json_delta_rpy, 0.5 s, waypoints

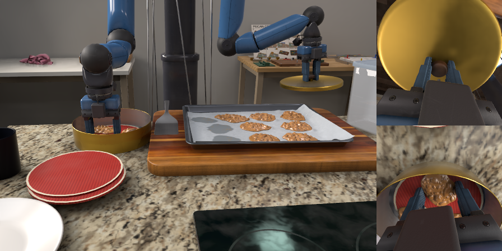R 514 -248 23, 0 0 -100, -1 -100 0, 61. L 186 489 115, 3 10 -99, 7 -99 -9, 30. Base. Camera 1324 -80 369, -93 8 -36, 8 100 0

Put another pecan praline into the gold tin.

{"right": {"position": {"x": -0.2, "y": 0.1, "z": -2.3}, "rotation": {"roll": -0.3, "pitch": -0.3, "yaw": 0.1}, "grip": 0.81}, "left": {"position": {"x": 0.0, "y": -0.7, "z": 0.2}, "grip": 0.00}, "base": {"forward": 0.1, "left": 0.0, "turn_left": 0.0}}
